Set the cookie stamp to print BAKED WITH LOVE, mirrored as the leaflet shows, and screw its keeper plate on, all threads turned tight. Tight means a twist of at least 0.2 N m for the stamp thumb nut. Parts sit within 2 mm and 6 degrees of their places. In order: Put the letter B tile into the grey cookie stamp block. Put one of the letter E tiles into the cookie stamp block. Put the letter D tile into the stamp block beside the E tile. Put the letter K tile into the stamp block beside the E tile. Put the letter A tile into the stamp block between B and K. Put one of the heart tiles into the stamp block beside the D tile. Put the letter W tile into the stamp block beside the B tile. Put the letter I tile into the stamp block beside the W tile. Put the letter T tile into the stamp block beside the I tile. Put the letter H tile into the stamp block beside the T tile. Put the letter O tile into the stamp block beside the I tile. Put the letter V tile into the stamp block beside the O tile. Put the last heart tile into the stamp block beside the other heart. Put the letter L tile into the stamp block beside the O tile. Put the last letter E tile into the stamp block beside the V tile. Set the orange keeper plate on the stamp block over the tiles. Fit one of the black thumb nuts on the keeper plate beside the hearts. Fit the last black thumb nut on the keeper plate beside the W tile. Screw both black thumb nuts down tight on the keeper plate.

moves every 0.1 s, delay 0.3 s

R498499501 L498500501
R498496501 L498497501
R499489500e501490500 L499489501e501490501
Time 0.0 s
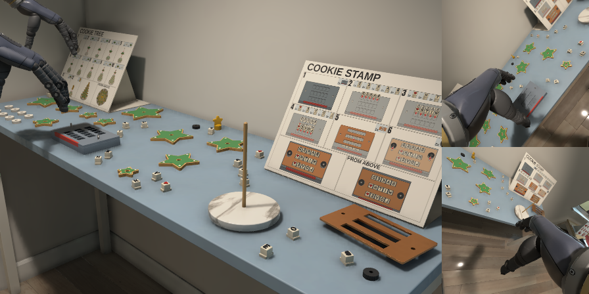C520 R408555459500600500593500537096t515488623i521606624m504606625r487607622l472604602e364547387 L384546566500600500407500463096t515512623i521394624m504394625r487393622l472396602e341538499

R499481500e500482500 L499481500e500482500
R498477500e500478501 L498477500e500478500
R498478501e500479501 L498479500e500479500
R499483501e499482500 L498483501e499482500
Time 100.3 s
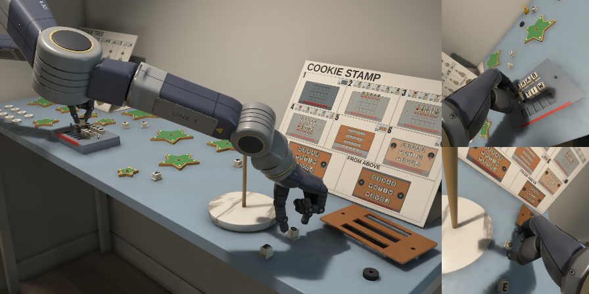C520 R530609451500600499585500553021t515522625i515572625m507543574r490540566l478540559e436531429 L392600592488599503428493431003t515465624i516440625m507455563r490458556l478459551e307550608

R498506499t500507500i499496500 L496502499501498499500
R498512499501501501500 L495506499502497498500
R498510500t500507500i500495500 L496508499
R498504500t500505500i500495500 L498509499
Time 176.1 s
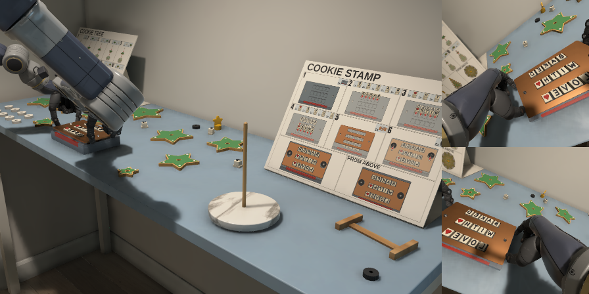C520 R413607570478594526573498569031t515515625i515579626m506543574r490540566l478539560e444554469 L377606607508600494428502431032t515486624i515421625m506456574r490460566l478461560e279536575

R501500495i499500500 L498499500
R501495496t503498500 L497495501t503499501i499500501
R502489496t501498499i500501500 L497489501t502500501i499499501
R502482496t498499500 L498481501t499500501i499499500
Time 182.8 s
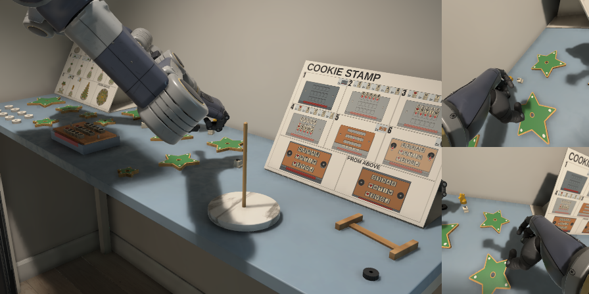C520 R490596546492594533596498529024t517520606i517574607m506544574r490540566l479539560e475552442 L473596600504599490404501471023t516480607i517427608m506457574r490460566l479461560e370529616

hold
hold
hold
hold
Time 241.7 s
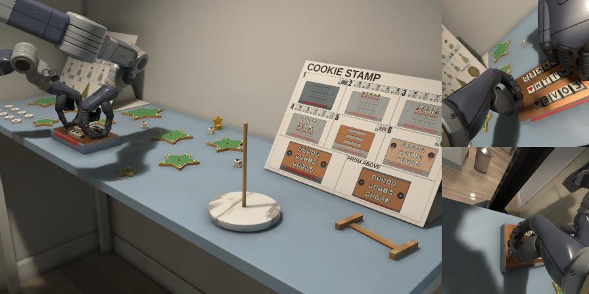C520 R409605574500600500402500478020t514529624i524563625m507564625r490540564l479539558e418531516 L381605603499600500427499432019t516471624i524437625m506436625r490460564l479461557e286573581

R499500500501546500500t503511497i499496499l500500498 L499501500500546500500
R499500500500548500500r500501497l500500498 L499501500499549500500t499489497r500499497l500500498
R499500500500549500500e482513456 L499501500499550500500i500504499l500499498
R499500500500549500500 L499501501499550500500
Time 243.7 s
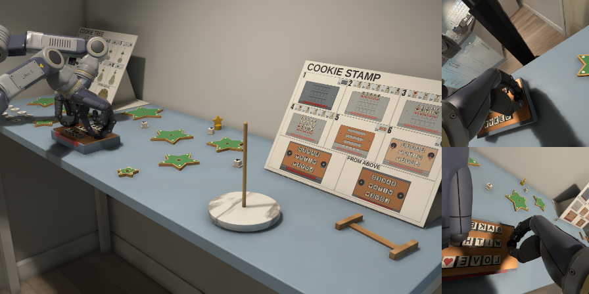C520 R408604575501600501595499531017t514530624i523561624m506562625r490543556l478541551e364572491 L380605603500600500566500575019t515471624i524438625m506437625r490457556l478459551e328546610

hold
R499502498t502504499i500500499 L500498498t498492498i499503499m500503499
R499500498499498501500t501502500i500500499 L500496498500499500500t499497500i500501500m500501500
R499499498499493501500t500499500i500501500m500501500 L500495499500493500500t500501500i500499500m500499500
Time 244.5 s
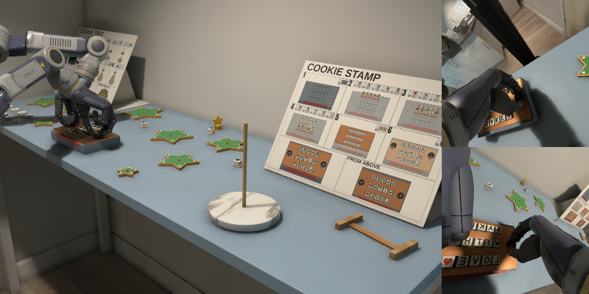C520 R409604575500600500591500540019t514529624i523562625m506563625r490542559l479540554e361572491 L381604603501600499559500580021t515472624i524436626m506436626r490457556l478459551e326548611

R499501498500458500500r500501503l500500503 L499500499500458500500r500502506l500502505
R499501498500454500500i501502500r500501503l500500503 L499500500500454500500r500501504l500501504
R498500499500453501500r500500502 L499500500500453500500r500503504
R499499499500453501500t501500500r500500502l500500502 L499500499500453500500r500502504l501501503
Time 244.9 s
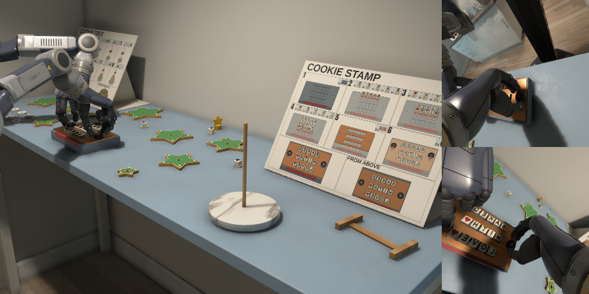C520 R409604574501600500562500579028t514525624i523568625m506568625r490542561l478540556e374567479 L381604603500600501515499599029t515475625i524431626m506432626r490458558l478460553e315555610

R500499500501453501500 L498500499500453500500
R501499501501453501500r500499501e546465511 L498500500500453500500i499500500l501501503
R501498501501453500500r500499501l501499501 L499500500500453499500r500500502
R499498502501451500500 L499500500500452499500r500499501
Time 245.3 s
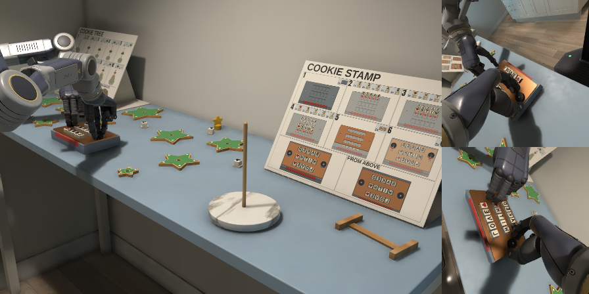C520 R408604574500600499495501600029t515525624i524569625m506569625r490542564l478540558e400551472 L381604603500600501446499584029t515475625i524431626m506432626r490461564l479461557e300567600

R498498502501449501500r500499501 L499500500500450500500r500499501l500499501
R498498501500449501500 L499500499500450500500
R499499501500452500500r500499501e517483548 L499500498501452500500l500500501
R499499501500454500500 L499500498501455500500
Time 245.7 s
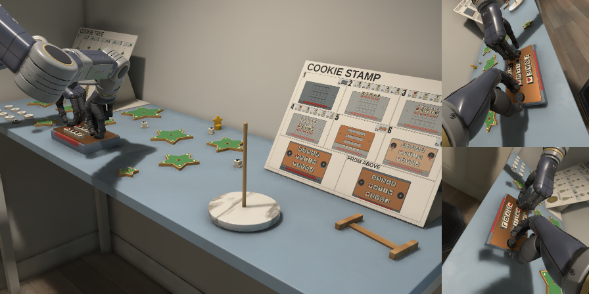C520 R409604574500600500430500571029t515525624i524569625m506569625r490541565l479539559e413542484 L381604603500600500403500526029t515476625i523431626m506432626r490460565l479461559e288572585

R499499500500455500500 L499500499500456500500
R499500500500455500500e504483548 L499500499500455500500
R499500500500454500500e502480548 L500500499500454500500
R499500500500453500500 L500500499501453501500
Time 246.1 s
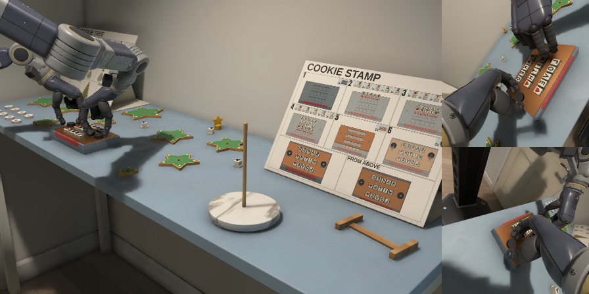C520 R409604574500600500401500516029t515525624i524569625m506569625r490540566l479539559e418537500 L380604603500600500406500465029t515476625i523431626m506432626r490460566l479461560e282573579

R499500500500459500500e494487537 L500500499501458501500
R499499500500468500500 L500499499501467500500
R499499499500481500500 L499500499500481500500
R498500499500493500500 L499499499500493501500
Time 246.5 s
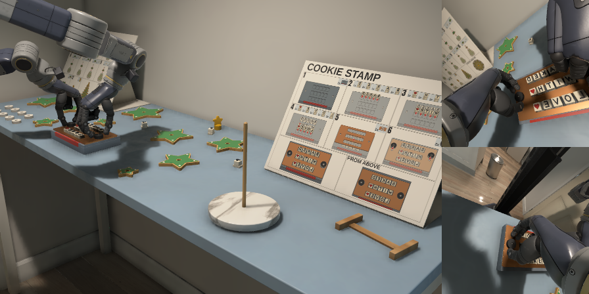C520 R408604574499600500417499444029t515525624i524569625m506569625r490540566l479539559e418528523 L381604603500600500455500410029t515476625i523431626m506432626r490460566l479461560e292572583

hold
hold
L499500499500500500500
hold
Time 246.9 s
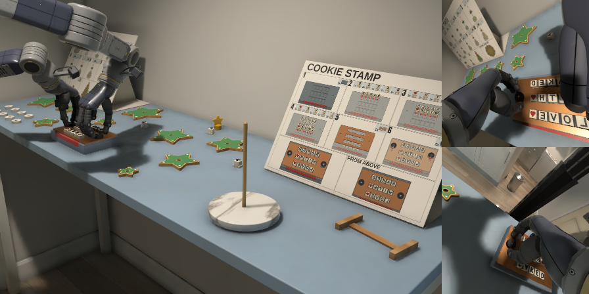C520 R408604574499600500428499431029t515525624i524569625m506569625r490540566l479539559e417527526 L381604603500600500472500404029t515476625i523431626m506432626r490460566l479461560e296571585

Rt500504500i500496500m500496500 L499500500t500494500i500506500m500506500
R499500499500500499500 L499501500
Rt500504500 L499502500499499500500t500494500i500506500m500506500
R499500500t500504500i500496500m500496500 L499502500i500506500m500501500
R499501500t500499500 Lt500500499i500504500
Ri500496500m500496500 Lt501490497i500504498m500505498l500500499
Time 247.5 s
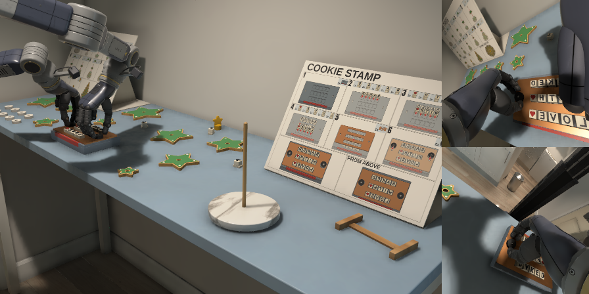C520 R409604574500600500428500431022t515528624i524566625m506565625r490540566l479539559e417527526 L381604603500600500472500404020t515471625i523436626m506436626r490460566l479461560e297571585

Rt500507498i499498499m500498499 Lt502479493i499508496m499511495r500500497l501500497
Rt501509498r500500498l500500499 Lt504470489i498513495m499515494
Rt501510498r500500497l500500498 Lt503476492i498511496m499512495r500500497l501499497
Rt501507499 Lt502485495i499506498m500510496r500500497l501500497
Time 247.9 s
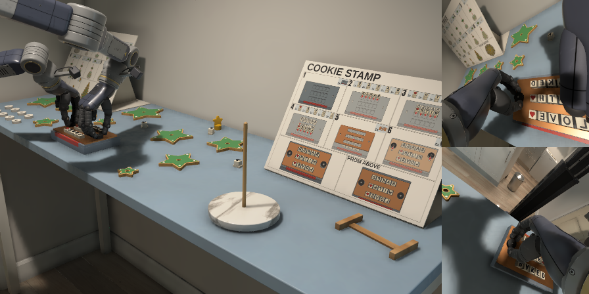C520 R408605574500600500428500431020t515528624i524563625m506563625r490540566l479539559e417527526 L381605603500600500473499404017t515470624i524438626m507437625r490460566l478461559e297571585

R499500499500503500500r500501498l500500498 L499503499500504500500t503484494i499506498l500500498
R499500499500512500500i500497500m500497500 L498503499500513500500t503483493m500511495r500500497l500500498
R499500499500523500500 L498503499500524500500t503482493i498507498l500499498
R499500499500535500500e506507474 L499503499500535500500t503481492i498507497r500499498
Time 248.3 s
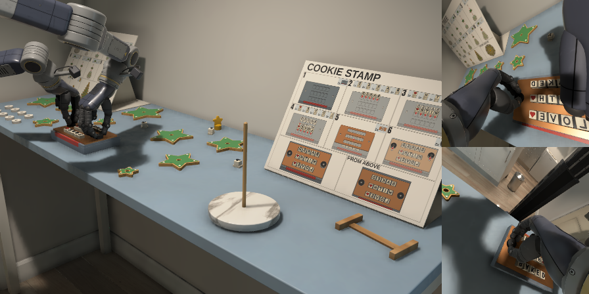C520 R409605575500600500428500431018t515530624i524564625m506563625r490540563l479539558e417527527 L381604603500600500473500404008t514464623i523443624m506438625r490460562l479461556e297571585

R499500499500542500500 L499503499500542500500t503480491i498508497m499512494r500499498l500499498
R499501499500544500500 L498503499500543500500t504479491m499513494
R499501500500543500500e501512457 L498503499501543500500
R499500500500543500500 L498503500501543500500t504478491i498509497r499499499l500499499
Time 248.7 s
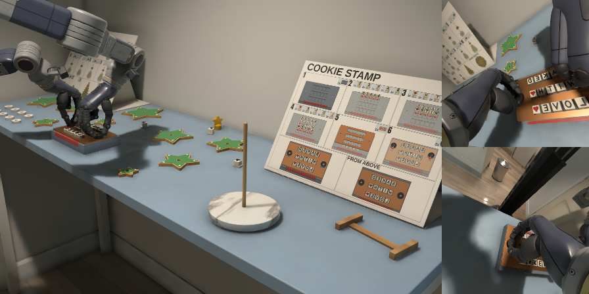C520 R409604574500600500409500458018t515530624i524563625m507563625r490541562l478539556e418529520 L381604603500600499443499418008t514464623i523443624m507438625r490460559l479460553e289573582

R499500499501543500500 L498503500500544500500
R499501500501545500500e490514453 L499503500500545500500
R499501500500546500500 L499503501500547500500r500499499
R499501500500546500500 L499503501500547500500
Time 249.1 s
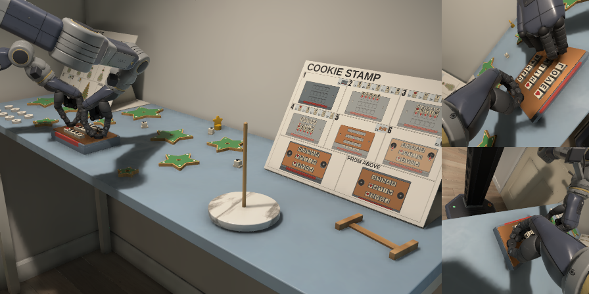C520 R409604574500600499404501529018t515530624i524563625m507563625r490541562l478539556e418537496 L381604603500600500403500476008t514464623i523443624m506439625r490459557l478459552e283573580

R499501500500546500500e484509463 L499503501500546500500
R499501500500543500500 L499504501500544500500
R499501500500539500500 L499504501500540500500
R499500500500532500500t504507498i499499499m499496498 L499504500500533500500
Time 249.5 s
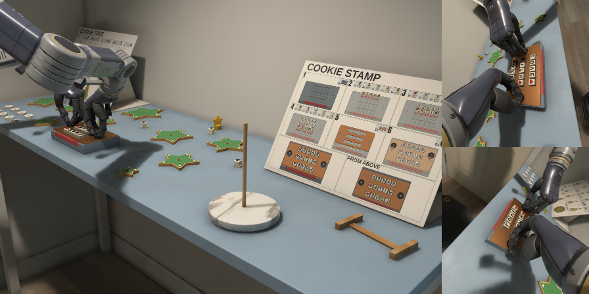C520 R409604574500600499437501578018t514530624i524563625m507563625r490541562l478539556e413540482 L381604603499600500407499536008t515464623i523443624m506439625r490458556l478459551e289572587

R499500500501524500500 L498504500500525500500e514490520
R499501500500513499500t505506499 L498504500500514499500
R498501500t501505499i500498500m500499500
L497504499500501500500
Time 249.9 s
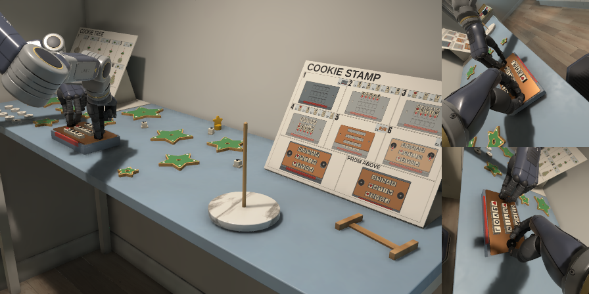C520 R409604574499600499494500600015t514532624i523562625m506562625r490541562l478539556e405546472 L381604603499600500445499583008t520465624i523443624m506441625r490458556l478459551e301566601

hold
Ri500499500
R498501499500500500500 L498504499500502500500
R499501499500502500500 L498504499500503500500
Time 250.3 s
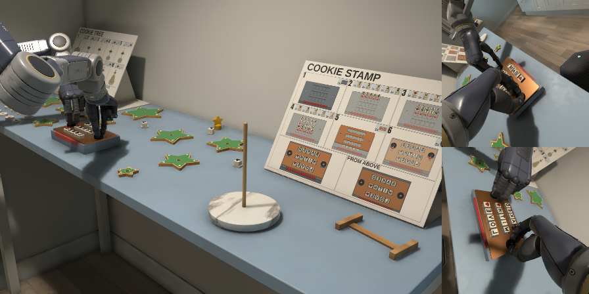C520 R409604574500600500502500600013t514533623i523561625m506561624r490541562l478539556e404547471 L381604603500600500451500587008t521465624i523442624m506441625r490458556l478459551e301566602

R499501500500504500500t501503499 L498504499500505500500
R499501500500504500500t501504499i500499499m500498499r500500499 L497504499500506500500
R499501500499504500500 L497504499500505500500
R499501500499502499500t502505499i500498500m500498499l501501499
Rt502506498i499498500m500497499r500500499
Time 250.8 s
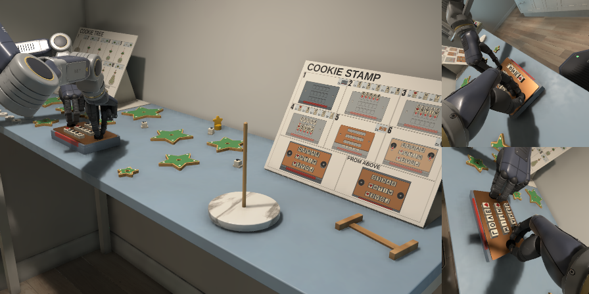C520 R409604574499600500506500600011t514535623i523560625m506561624r490541562l478539556e402548471 L381604603500600500454500589008t521465624i523442624m506441625r490458556l478459551e302565603

Rt502508498l500501499
Rt502509497i499498499m500496498r500500499l500500499
R499503499500502500500t502510497i500497499r500501499 L497506499500503501500
R499508499500508500500t502511496m500495498r500501499l500500499 L496510499500510501500
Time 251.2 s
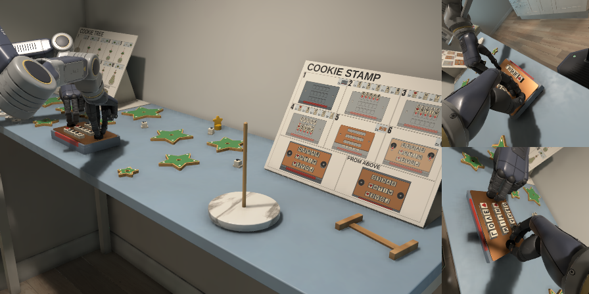C520 R409604574500600500509500600010t515535623i523559624m506561624r490541561l479540555e402549471 L381604603500600500457500590008t522465624i523442624m506441625r490458556l478459551e303565603

R500512499499514500500t502512496i500497499r500501499 L495513499500516500500
R501512499498517500500t503513496i499497499m500494498r500500499 L494513499500519501500
R502512498498518500500t504514495i499496499m499493497r500500498l500501499 L494513499500519501500
R503512498498518500500t504515495 L493513499500519502500
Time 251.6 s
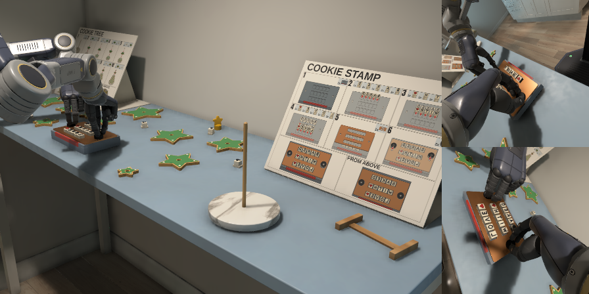C520 R409604574500600501517499598009t513536623i523558624m506561624r490542560l478540554e400550471 L381604603501600500465500594008t522465624i522442624m506441625r490458556l478459551e304564605

R503512497498516500500t505516494i499495498m499492496 L492513500500517502500
R503512497498509499500 L492513500500511502500
R503512498498503499500t505518493i499494498m500491496r499501499l501500499
R503511498
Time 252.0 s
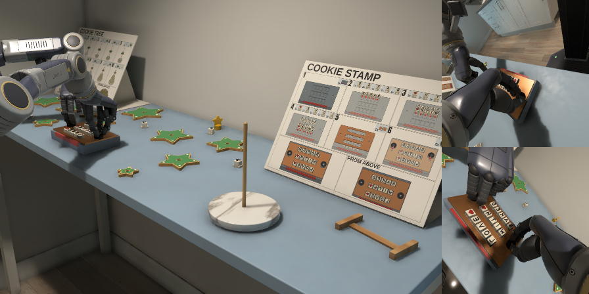C520 R409604574499600502544499590009t512536622i523558624m506561624r490542558l478541553e388560473 L381604603501600500492500600008t522465623i522442624m505442625r490458556l478459551e311559609

Rt505520493i498493498m500490496r500501499l500500499
R503511498498503500500t505521492r500500499l500500499 L492513500500504502500
R503511497498508500500 L492513501500509502500
R504511496498513499500 L491513501500514502500
R504511496497515499500 L490513501500517502500
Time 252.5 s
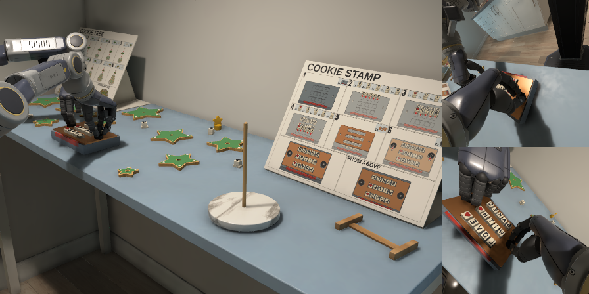C520 R409604574499600502547499588008t512536622i524558623m506561624r490543557l478541552e386561473 L381604603502600500495500600008t523465623i522442624m505442624r490458556l478459551e311558609

R504511496497514499500 L490513502501515502500
R504511495497509499500 L490513502501509503500
hold
hold
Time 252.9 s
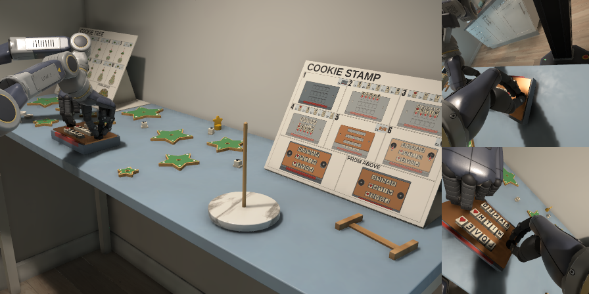C520 R409604574499600502562499579008t512536622i524558624m506561625r490542557l478541552e379565476 L381604603502600500513500599008t524465623i522442624m505442624r490458556l478459551e316555611

R504511495497507500500 L490513503500509502500
R504511495497513500500 L490513503500515502500
R504511495497516500500 L490514504501517502500
R503511495497516499500 L490514504501516502500
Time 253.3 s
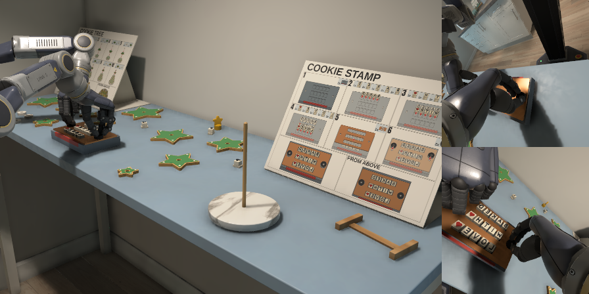C520 R409604574499600502565499576008t511537622i524558624m506561625r490542557l478541552e378566477 L381604603502600500517500599007t524465623i522442624m505443624r490458556l478459551e316555611

R503511494496511499500 L490513505501510502500
hold
hold
R503511494497507500500
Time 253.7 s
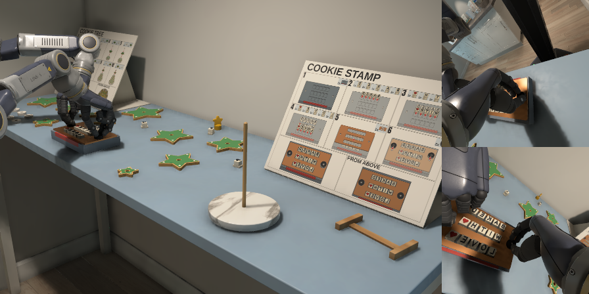C520 R409604574499600503580498560007t510537622i524558624m506561625r490542557l478541552e370570482 L381604602502600499538500592007t527464623i521441624m505444624r490458556l478459551e321551612

R503511494497514500500
R503511494496517500500 L489513505
R502511494496516500500
R502511494496510500500
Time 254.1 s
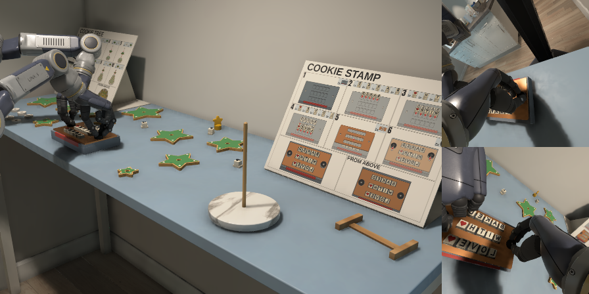C520 R409604574499600504584498555007t510538622i524558624m506561625r490542557l478541552e367571484 L381604602502600499539500592006t527464623i521441624m505444624r490458556l478459551e321551612

hold
hold
R502511495496504501500e503499500
R501511495496507501500e504499502
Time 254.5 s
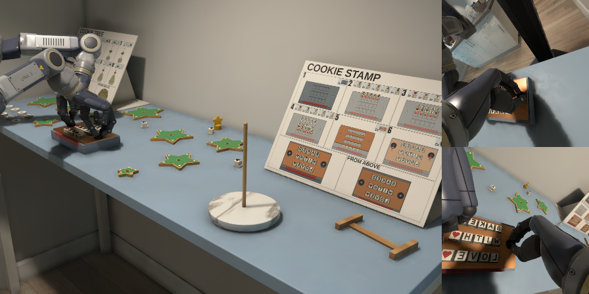C520 R409604574500600503591499540007t509538622i524558624m506561625r490542557l478541552e361572489 L381604602502600499539500592006t527464623i521441624m505444624r490458556l478459551e321551612

R501511494496507500500e505500502
R501511494496507500500e505500501
hold
hold
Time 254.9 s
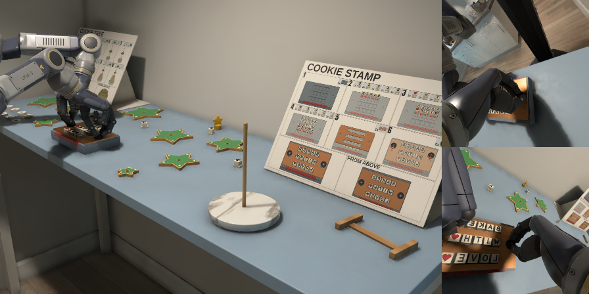C520 R409604574500600503593499537007t509538622i524558624m506561625r490542557l478541552e362572489 L381604602502600499539500592006t527464623i521441624m505444624r490458556l478459551e321551612

hold
R500509498t509517493i498494498m500491495 L493511503t493481492i500509497m500506496
R499507501t508505498i499501500m500498498r500499502l501499502 L496509502t491492497i501502499m501498499r500502502l500500502
R499503501t507492502i500508502m500505500r500498507l501498506 L496506502501502502500t491506501i502493501m501490501r500502507l501503505
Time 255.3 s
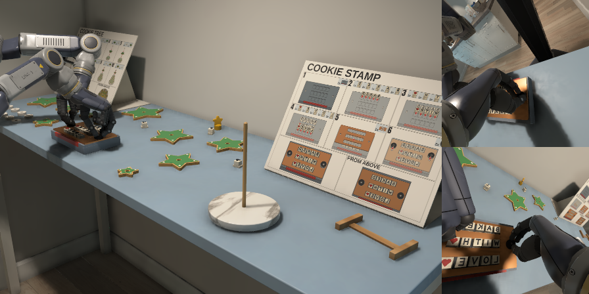C520 R409604574501600503595498532007t508538622i524558623m506561625r490542557l478541552e363572490 L381604602502600499539500592006t527464623i521441624m505444624r490458556l478459551e321551612

R498500501498499501500t507487503i500511502m500508501r500499505l500499504 L496502502501501501500t491511501i502490501m501487501r500502508l500502505
R499499500499492501500t506486503i500513503m500508502 L497500501501495500500t489513502i502489502m501489502r500500506l500501503
R499498499499484500500t504487502i500506501m500504501r500500502l500500502 L499499500500487499500t490514502i501494501m500495501r500499503l500500502
R499497499500476499500t501496500i500501500e507496482 L499498499500480499500t496504500i500499500m500499500r500500502
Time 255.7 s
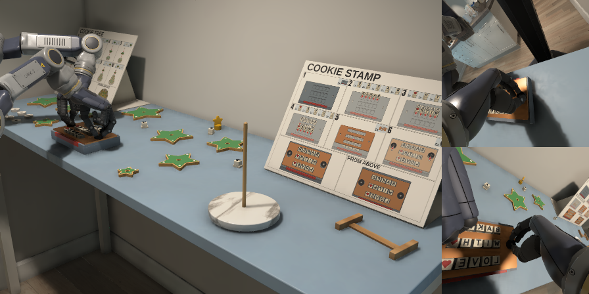C520 R409604574500600501595500531012t512535622i524561624m506563624r490541561l479539556e367572491 L381604603499600500540500592011t523465623i522439624m506438624r490460561l479460555e322551611

R498499499500468500500t499501500r500500502 L498499498500474500500t500499500l501500502
R499501497500460500500r500500502l501500502 L499501498500468500500i500501500
R499502498500454500500 L500501500500463500500l500500502
R499502498500453501500 L499501500500462500500l500500501
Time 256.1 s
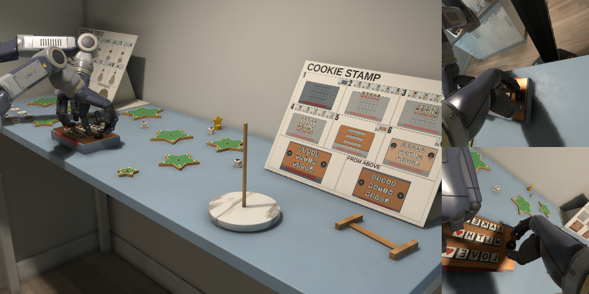C520 R408603575500600500582500557032t516522624i524569626m506569626r490541564l478539558e370570483 L381604603500600500518500598031t514477624i524431625m506431625r490460566l478461557e315556610

R499501499500454501500 L499501500500462500500
R500500500500454500500 L499500500500463500500
R500499500500453500500 L498500500501463500500
R501498501501458501500 L498501500501466500500
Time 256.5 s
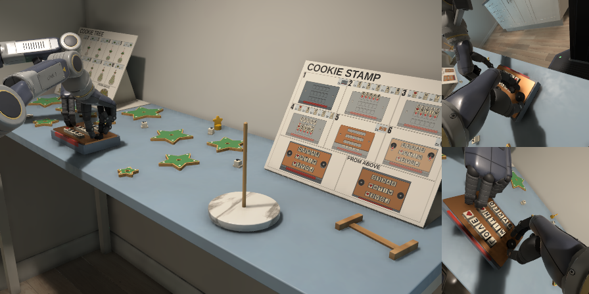C520 R408604574499600499529501596030t515524625i524569625m506569626r490541566l479539560e394556472 L381604603499600500464500593029t515475625i524431626m506431625r490460566l478461559e303565603

R500498502502466501500 L499501499500472499500
R499499502501478500500 L499500500500482499500
R499499501501490500500 L499500499500493500500
L499500499
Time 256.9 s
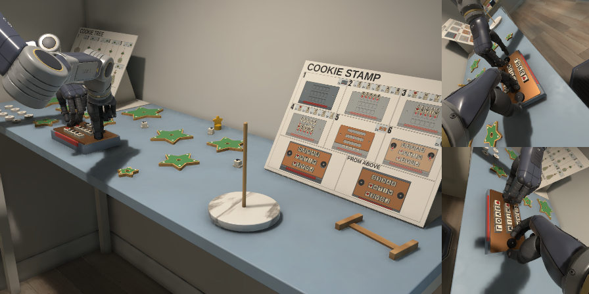C520 R409604574500600499466501594030t515524625i524569625m506569626r490541566l479539560e410542476 L381604603499600500421499562029t515475625i524431626m506431625r490460566l479461559e293570592

hold
Rt500502500i500499500m500499500 Lt500498500i500502500
Rt500506500i500495500m500495500 L498501500t500494500i500506500m500504500
R499500500 L498502500
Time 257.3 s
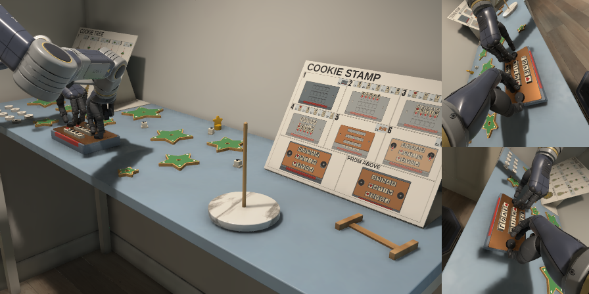C520 R409604574500600500453500588030t515524625i524569625m506569626r490541566l479539560e411542478 L381604603500600500415500553029t515475625i524431626m506431625r490460566l479461559e292571591

R499501500499500499500t500506500i500495500m500494500 Lt500494500i500506500m500504501
Rt500505500i500495500m500494500 L499501499t500500499i500506500m500504501
R499501500500500500500t500500499i500495500m500494500 Li500501500m500505500
Rt500503499i499499500m500499499 Lm500506499
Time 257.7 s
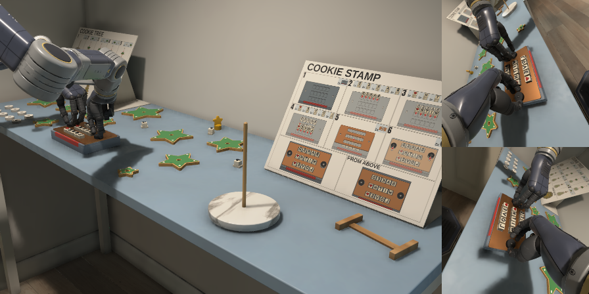C520 R409604574500600499453501588019t515530625i524564625m506564626r490541566l479539560e411542478 L381604603500600500415500553020t515471625i524437626m506435625r490460566l479461559e292571591

R499501499t501510497i499497499m500497498r500500499l500500499 L499501500t501493499i499506499m500503499
Ri499498499r500500498l500500498 Lt502482496i498511497m500507497r500499498l500500498
Ri499497499 Lt503473491i498516495m500511495r500500497l501500497
Rr500500498l500500498 Lt504473490i497515494m499512494r500500497
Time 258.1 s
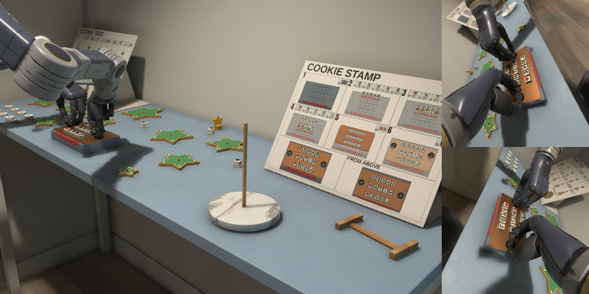C520 R409604575500600500453500588016t515530624i524562626m506561625r490541565l479539560e411542478 L381605603500600500415500553019t514472624i524438626m506438626r490460566l479461559e292571591

R499501500500506500500i500497499 L498503500500506500500t503483494i498512496m499510496r500500497l501499498
R499501500500514500500t500505499i500497499m500496498 L498503501500514500500t503483494r500500497l500500498
R499502499500520500500t501506498i500497499m500495498r500500499l500501499 L498503501500521500500t503481493i498510496m500510495r500500497l500500498
R499502499499524500500t502508498i499497499r500500498l500501498 L498503500500524500500t502480492i498510496m500510495r500500497l500500498
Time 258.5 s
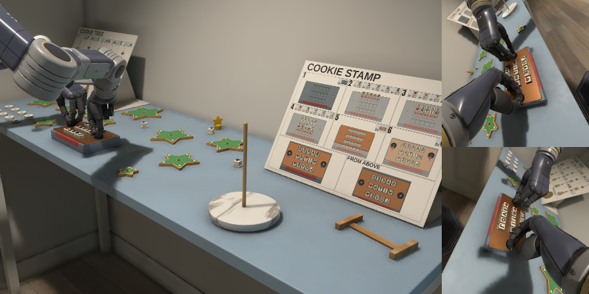C520 R409604574500600500454500589010t515536623i523561625m506561625r490541563l479539557e411542478 L381604603500600500416500554008t514465623i523444625m506440625r490460563l479461557e292571591

R499502500499525500500t503509498i499497499m500494498 L498504500501524500500
R499501500500523500500t504510497i499497499m499493497 L498504500500523500500t499478490i498512495m500511494r500499498l500499498e513490520
R499501499500516500500t504511497r500501499 L497504499500517501500t498477490r500499498
R499501500500508500500t505512496i499496499m499493497r500501499l501500499 L496504499500508501500
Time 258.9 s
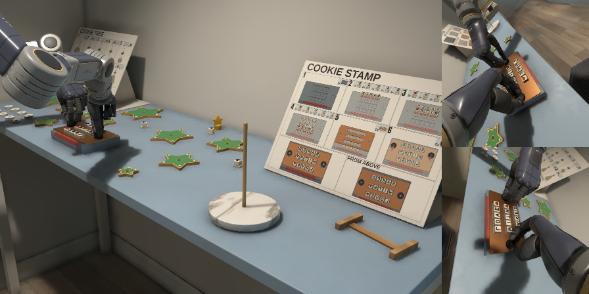C520 R409604574500600499483501599009t512536623i523558624m507561625r490541561l478540556e407544474 L381604603501600500436500576008t519465624i523444625m505441625r490460560l479460554e297569597

L496504499t497476490i497513495r500499498l500499499
Rt505514495i499495498m500493497r500500499
hold
R498505499500505500500t505516494i499494498m500492496r500501498l500500499 L496507499500506500500r499499499
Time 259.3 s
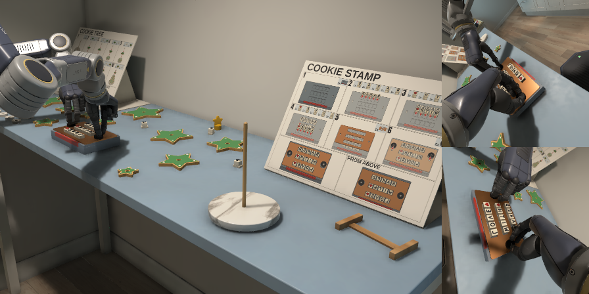C520 R409604575500600500502500600007t511536623i523558624m506560625r490541560l479540554e402549472 L381604603500600500451500587007t521465623i523443625m505443624r490459557l478459552e301565602

R499511499499512500500t505517493m500491496l500501499 L496511499500513500500
R499513499499517500500t506518493l500501499 L495513499501518501500
R500513498499518500500t507519493i499494498m499490496 L494513499501520501500
R501513498498514501500t508520492i499494497m499490495r500500499l500500499 L494514499500515502500
